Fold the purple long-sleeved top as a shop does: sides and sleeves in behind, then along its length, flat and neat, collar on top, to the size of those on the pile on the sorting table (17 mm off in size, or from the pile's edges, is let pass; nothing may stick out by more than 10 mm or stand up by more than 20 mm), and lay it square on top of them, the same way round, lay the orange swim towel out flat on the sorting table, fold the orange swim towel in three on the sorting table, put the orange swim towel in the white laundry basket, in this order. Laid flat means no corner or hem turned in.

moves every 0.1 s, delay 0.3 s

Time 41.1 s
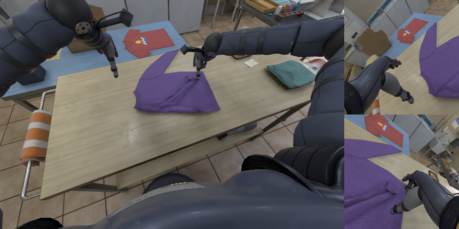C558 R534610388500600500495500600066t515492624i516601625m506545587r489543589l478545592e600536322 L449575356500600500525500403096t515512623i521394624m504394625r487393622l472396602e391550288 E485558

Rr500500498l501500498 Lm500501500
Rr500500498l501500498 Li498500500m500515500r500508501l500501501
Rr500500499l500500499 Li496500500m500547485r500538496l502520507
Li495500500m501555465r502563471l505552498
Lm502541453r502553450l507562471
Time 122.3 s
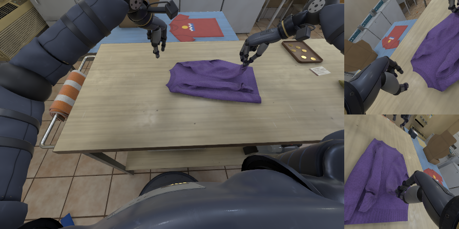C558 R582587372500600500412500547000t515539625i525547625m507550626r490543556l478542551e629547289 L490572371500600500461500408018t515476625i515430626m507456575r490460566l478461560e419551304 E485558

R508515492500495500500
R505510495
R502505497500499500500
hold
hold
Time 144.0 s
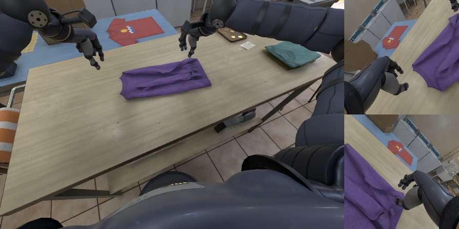C558 R518581385496599514452486586031t515524624i524570625m506570625r490540566l478539559e604536320 L436572355500600500498500400018t515476625i515430626m507456575r490460566l478461560e382555278 E485558

R495515513496485498500
R496517511495484497500
R497518510495484497500
R496519509496485498500
R497523507498488499500e489511507
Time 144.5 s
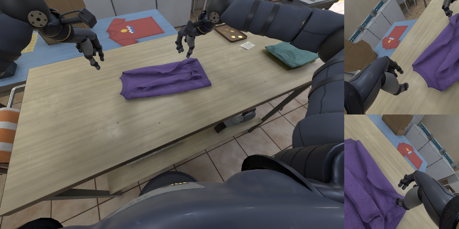C558 R516586390497600506434494575031t515524624i524570625m506570625r490540566l478539559e599538323 L436572355500600500498500400018t515476625i515430626m507456575r490460566l478461560e382555278 E485558

R498524505500491499500e492510505
R499520502500494500500
R500515501500496500500
R500508501
hold
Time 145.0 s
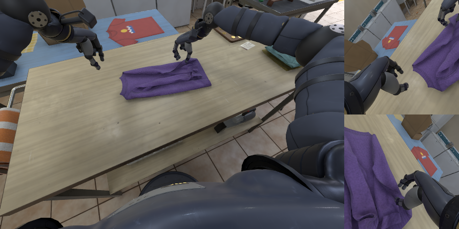C558 R514598394500600500418501557031t515524624i524570625m506570625r490540566l478539559e593544328 L436572355500600500498500400018t515476625i515430626m507456575r490460566l478461560e382555278 E485558

hold
R500500499
hold
Rt500504500i500497500m500496500
Rt500505500i500496500m500495500
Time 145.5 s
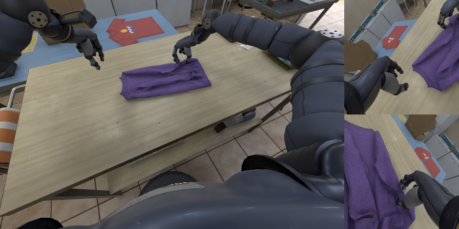C558 R514602395500600500416501554031t515524624i524570625m506570625r490540566l478539559e592547328 L436572355500600500498500400018t515476625i515430626m507456575r490460566l478461560e382555278 E485558

Rt500505500i500496500m500495500
R501500499t500504500i500496500m500495500
Rt500504500i500496500m500495500
R501500499t500504500i500496500m500495500
Rt500504500i500495500m500495500
R501500499500501501500t500504500i500495500m500495500
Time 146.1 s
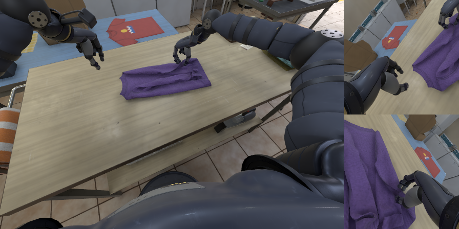C558 R514602395500600500416501554020t515529624i524566625m506564625r490540566l478539559e592547328 L436572355500600500498500400018t515476625i515430626m507456575r490460566l478461560e382555278 E485558

Rt500504500i500495500m500494500
R500500499500500500500t500504500i500495500m500494500
Rt500504500i500495500m500494499
Rt500504500i500494500m500494499
Rt499505500i500494500m500494500
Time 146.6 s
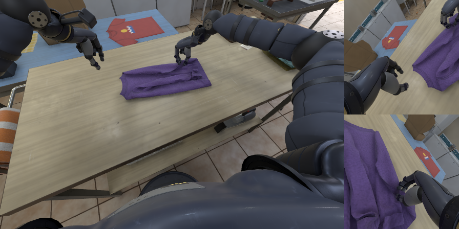C558 R515602394500600500417500555007t515535624i524559625m506556626r490540566l478539559e593547328 L436572355500600500498500400018t515476625i515430626m507456575r490460566l478461560e382555278 E485558

Rt499506499i500494499
Rt500508499i499493498m500495499
Rt500512496i498494498m499494496
Rt502526490i496488496m498487492r500500498l501501498
Rt504538480i494482491m497480487r500500497
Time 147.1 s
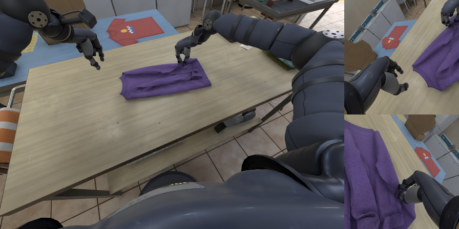C558 R515602394500600500416500555000t515537626i524552626m506551627r490540566l478539559e593547328 L436572355500600500498500400018t515476625i515430626m507456575r490460566l478461560e382555278 E485558

Rt504541478i494480491m496479487l501501497
Rr500500497
Ri494480490r500500497l500500498
Ri494480490r500500497l500500498
Rr500500497l500500498
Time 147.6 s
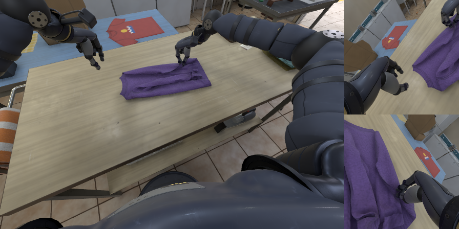C558 R515602394500600500416500555000t516538625i524550626m507550626r490540563l479540557e593547328 L436572355500600500498500400018t515476625i515430626m507456575r490460566l478461560e382555278 E485558

R501498498500503500500l500501498
R501495496500507500500t504541478r500501497l500501498
R501493495501511500500l500501498
R501492494501513500500l500501498
R501493493500514500500r499501499
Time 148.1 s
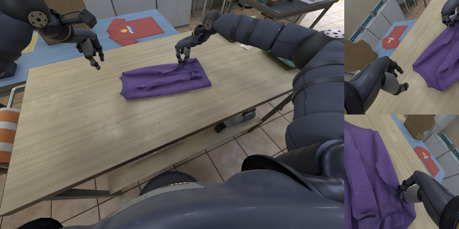C558 R515601394500600500418500557000t516539625i525550626m507549626r490540559l479540554e593546327 L436572355500600500498500400018t515476625i515430626m507456575r490460566l478461560e382555278 E485558

R502494493500515500500e504489497
R502497492501515501500r500501499e504490497
R502498492502514502500r500501499
R503499492504512502500
R503500492507511503500r500501499
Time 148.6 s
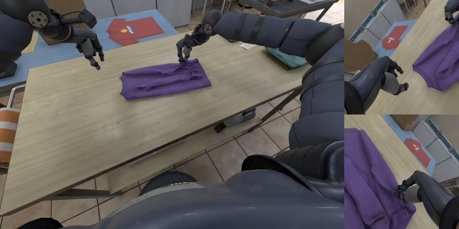C558 R516598390500600501435499576000t516539625i525550626m507549626r490542557l478542551e596542325 L436572355500600500498500400018t515476625i515430626m507456575r490460566l478461560e382555278 E485558

R503501491508511504500
R503501491508512505500
R502501491508511505500
R502502492508511504500
R502502493506509503500
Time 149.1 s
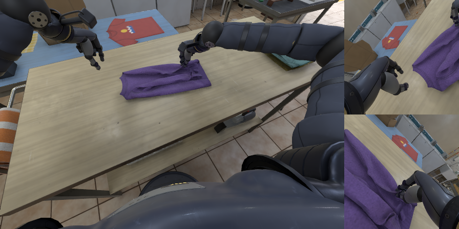C558 R517598386495599512453487588000t516539625i525550626m507549626r490543556l478542551e601541322 L436572355500600500498500400018t515476625i515430626m507456575r490460566l478461560e382555278 E485558

R502501495505506502500
R501501498503503501500
hold
hold
hold
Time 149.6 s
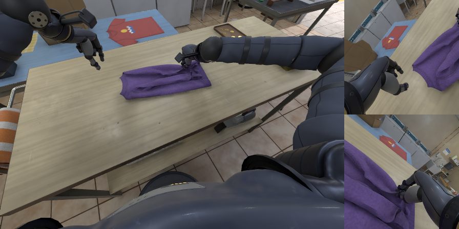C558 R518598383492597525469474591000t516539625i525550626m507549626r490543556l478542551e604545320 L436572355500600500498500400018t515476625i515430626m507456575r490460566l478461560e382555278 E485558

hold
R500500499501501501500
R500501498502503502500
R501504497503505503500
R501505497504505504500
R501505497504505504500
R501504497504506504500
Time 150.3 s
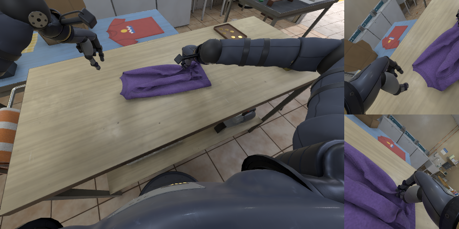C558 R518599383491596527471472592000t516539625i525550626m507549626r490543556l478542551e605546320 L436572355500600500498500400018t515476625i515430626m507456575r490460566l478461560e382555278 E485558

R501503497503505503500
R500502498502503502500
hold
R500501499
hold
